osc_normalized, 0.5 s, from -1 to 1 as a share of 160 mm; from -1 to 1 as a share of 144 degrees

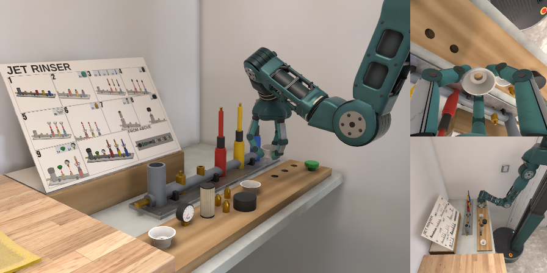R 428 36 87, 0 0 -100, -44 90 0, 27, tips 0 -22 151, 19 11 151, -18 11 150. Base. Camera -339 673 382, 84 -48 -25, -50 -87 0

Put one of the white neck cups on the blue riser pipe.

[0.424, -0.227, 0.440, 0.001, 0.006, 0.000, 0.83, 0.000, 0.000, 0.000, 0.000, 0.000, 0.000, 0.000, 0.000, 0.000, 0.000, 0.000, 0.000]
